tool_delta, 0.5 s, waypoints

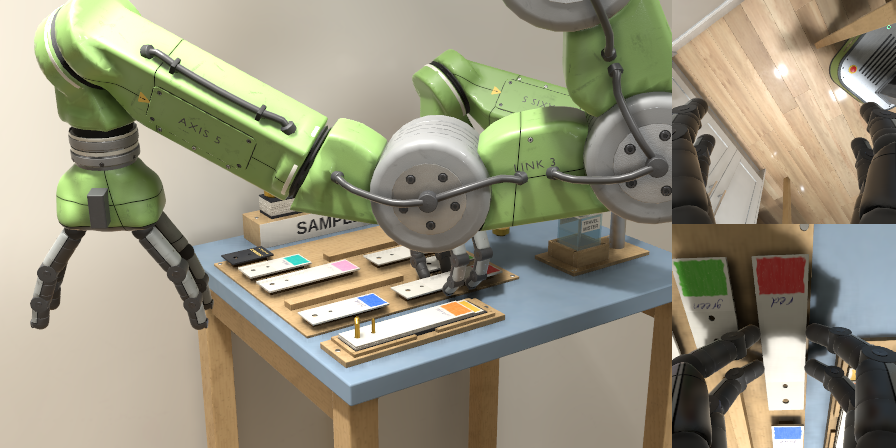R 134 507 1199, 0 100 0, 50 0 -87, 38, tips 18 -27 146, 18 27 146, -18 27 146, -18 -27 146. L -212 381 846, -2 100 8, 100 2 -2, 126, tips 18 74 147, 18 -74 147, -18 -74 147, -18 74 147. Base. Camera 1368, -1 34 94, 100 3 0

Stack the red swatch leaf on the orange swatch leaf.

R467522455500500500497t500501500i500498500m500498500r500503499 L500500500500500500500 B500500500
